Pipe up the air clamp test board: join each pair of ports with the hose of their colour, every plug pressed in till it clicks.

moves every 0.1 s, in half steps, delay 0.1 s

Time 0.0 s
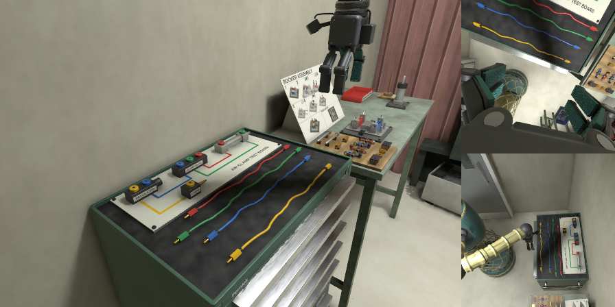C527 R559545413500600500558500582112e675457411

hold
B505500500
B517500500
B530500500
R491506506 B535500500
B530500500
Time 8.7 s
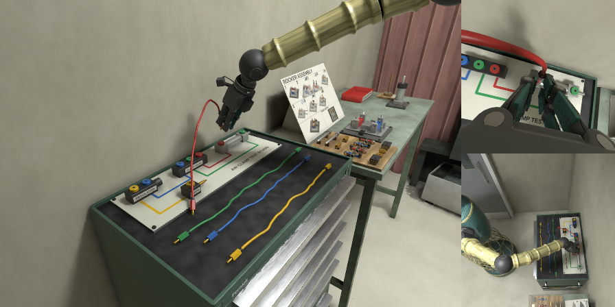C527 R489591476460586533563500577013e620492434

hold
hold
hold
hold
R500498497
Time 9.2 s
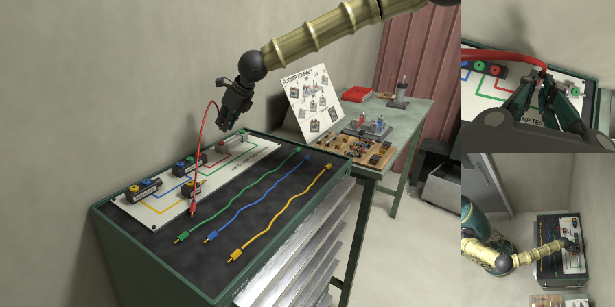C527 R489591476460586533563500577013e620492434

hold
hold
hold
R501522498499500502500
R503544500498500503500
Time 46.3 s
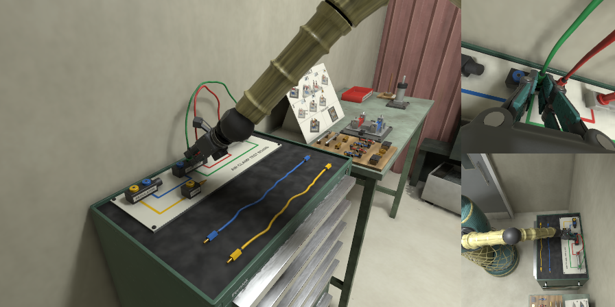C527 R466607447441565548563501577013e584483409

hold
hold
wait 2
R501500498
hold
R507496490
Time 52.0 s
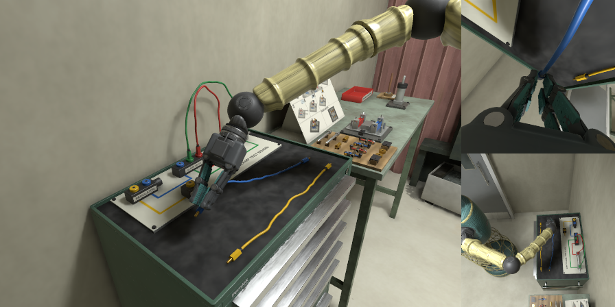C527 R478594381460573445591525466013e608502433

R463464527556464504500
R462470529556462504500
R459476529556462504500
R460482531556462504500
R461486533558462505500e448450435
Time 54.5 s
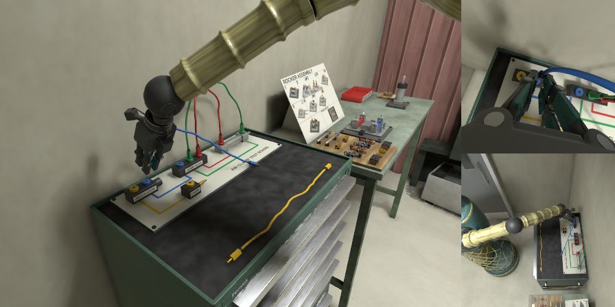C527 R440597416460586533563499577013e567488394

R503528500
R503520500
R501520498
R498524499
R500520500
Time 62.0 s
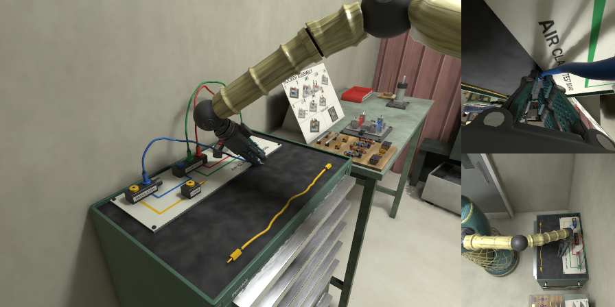C527 R516613455561575527480481596012e580505417

R484426491502512521500e542448511
R470408480504522542500e563426516
R453408473506528556500e573422516
R444428469507532562500e570436516
R433448466506534564500e564450514
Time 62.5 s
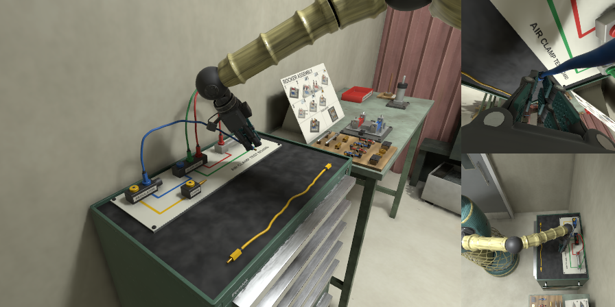C527 R508593451537590522504474597012e595489420

R427464464506532564500e553462512
R421476465507532565500e542470506
R414484465507532565500e527474500
R403494467507532565500e504480491
R391506470507532565500e478486479
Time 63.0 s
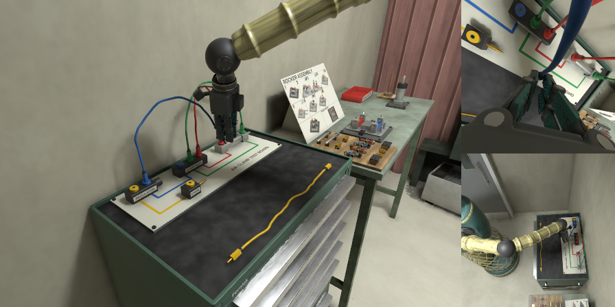C527 R487585442489596524546483587012e602481420

R391514480506526554500
R401516490503516537500
R423516501502508521500
R444514509
R467510508e475524497
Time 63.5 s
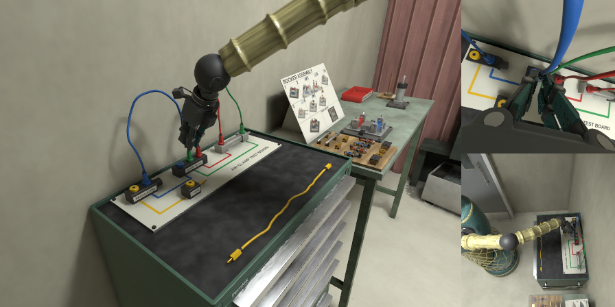C527 R462589439462587532563500577012e590484414

R486504505502500501500e490514500
hold
hold
R500498497
hold
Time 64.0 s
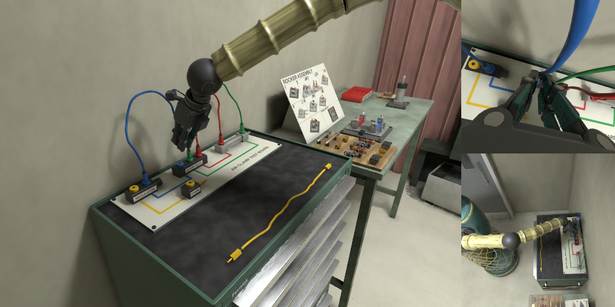C527 R459589440461586532563500577012e589485414

hold
R500500500
R498500499
hold
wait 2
R526494494
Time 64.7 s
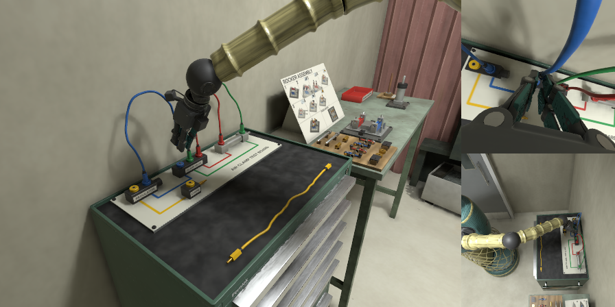C527 R459590440461586532563500577012e589485414

R554488490500498497500
R586480493497490480500e558472525
R604480504495482462500e561490535
R600488516492476450500e544506532
R589496520492472443500e519516521
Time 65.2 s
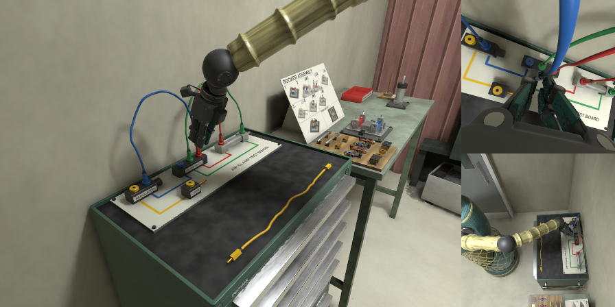C527 R478586439473592528555491583012e602480419

R578502522493470441500
R571506525493472441500
R567512527494472441500
R564520527494472441500e456534493
R559530528494472441500
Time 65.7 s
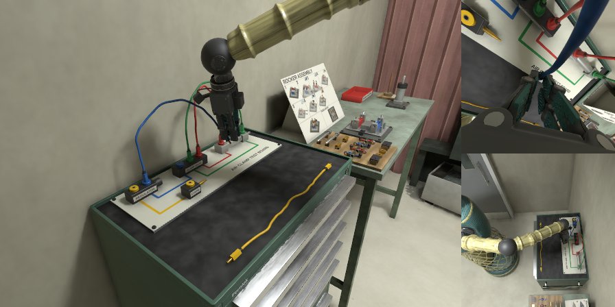C527 R498587446517596521521476595012e597486420

R557540527492472443500
R554554527492470443500
R551566525496472445500e439564485
R540574519498480459500e451564492
R527572514499488474500e468554497
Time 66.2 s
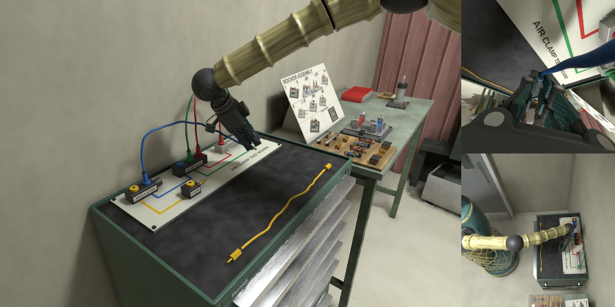C527 R513601454556579525485480597012e583500417

R515556506498494489500
R509540501500498497514
R503518500500498500500
R501506498
R501500498500500500500
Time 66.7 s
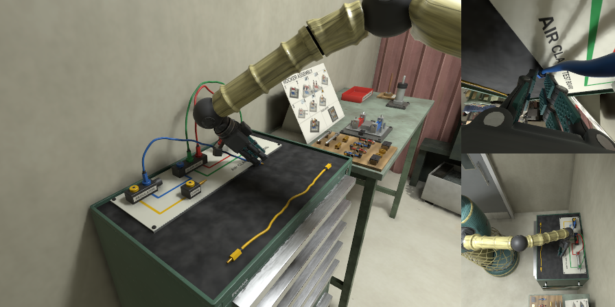C527 R516612455561574527479482596026e580506417

R498496499500500500528
R496480495
R497462490
R497448488
R495448486e510474497
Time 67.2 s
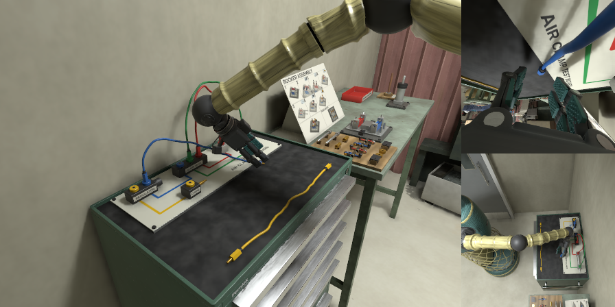C527 R515607454561575527479482596054e581501416

R496468492
R498488499
hold
hold
hold
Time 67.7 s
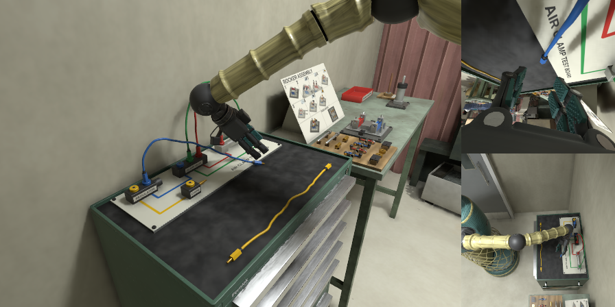C527 R514601453561575527479482596054e582499416

hold
R504510505496496499472
R505522511488492499500
R506534512487492498500
R506538512488492499500
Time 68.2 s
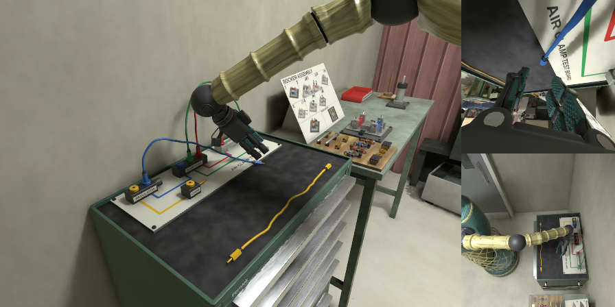C527 R515604454560576525476487596025e582502417

R505536506
R503526502
R500520500
R500516500
R502510501
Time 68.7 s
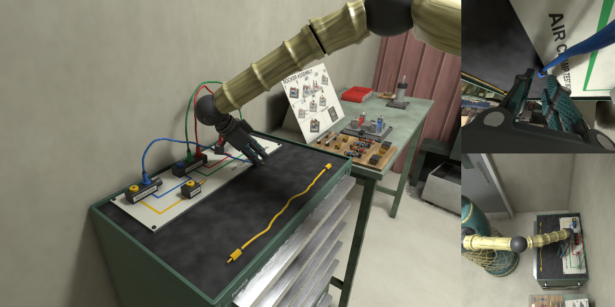C527 R516612456560576524473491596026e582506418

R502504501
hold
hold
R500502500498500499474
Re504508505
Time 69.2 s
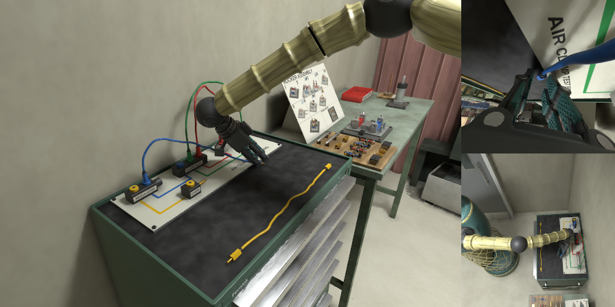C527 R516613456560576524473491596026e581506418

R500502500500500500500
hold
hold
hold
R500488497499502502500
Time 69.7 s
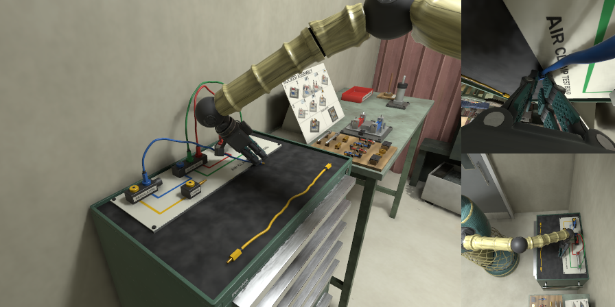C527 R516613456560576525473490596012e582507419

R498462496501504506500
R489434492501512518500
R474414481504522535500e557436514
R462414475508530547500e569434518
R454430474507532552500
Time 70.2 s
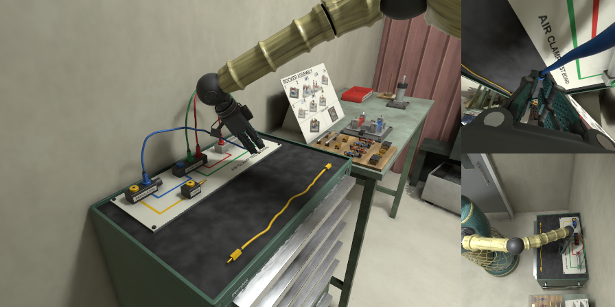C527 R511597453544588520490483598012e592494421

R447448471506532554500
R441460469507532555500
R437472467507532555500e544468507
R433478466507534555500e535476506
R426486469507534555500e523478499
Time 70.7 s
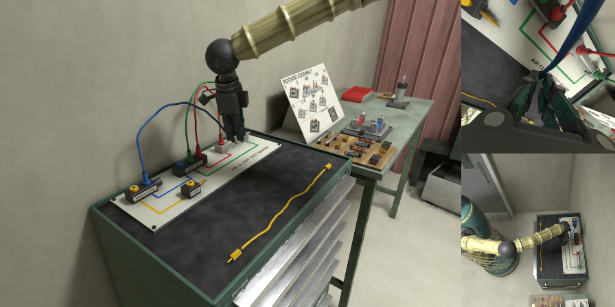C527 R495586445503598519530481594012e604484423

R421494470507532555500e506478492
R411504470509532556500e486482482
R400508474510532554500
R400514482507526545500
R410516494503516530500
